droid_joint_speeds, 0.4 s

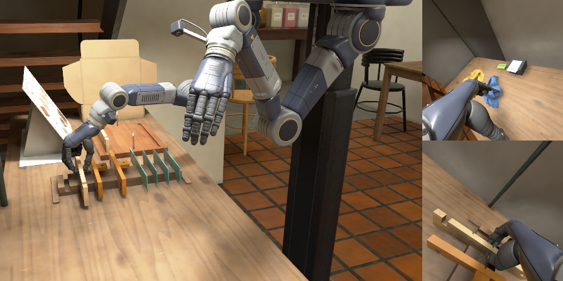R joints 28 35 -35 66 6 -59 21, 627 -289 823, 0 0 -100, 96 -27 0, 11, tips 15 33 124, 23 59 125, 6 59 126, -10 40 66, -21 39 59. L joints -13 46 6 98 -28 -111 35, 553 197 1071, 9 -13 -99, -74 -67 2, 96, tips 15 12 123, 21 -106 124, 4 -106 125, -13 -107 122, -28 -104 102. Torso joints 623. Base. Camera 1014 843 1328, -58 -74 -34, -80 61 3

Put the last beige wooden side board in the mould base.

[0.00, 0.00, 0.00, 0.00, 0.00, 0.00, 0.00, 1.00, 0.003, 0.029, -0.008, -0.002, -0.015, -0.004, 0.000, -0.013, -0.007, 0.000, 0.000, 0.000, 0.000, 0.000, 0.000, 0.00, 0.00, 0.00, 0.00, 0.00, 0.00, 0.00, 0.00, 0.000, 0.000, 0.000, 0.000, 0.000, 0.000, 0.000, 0.000, 0.000, 0.000, 0.000, 0.000, 0.000, 0.000, 0.000, 0.000, 0.000, 0.000, 0.000]
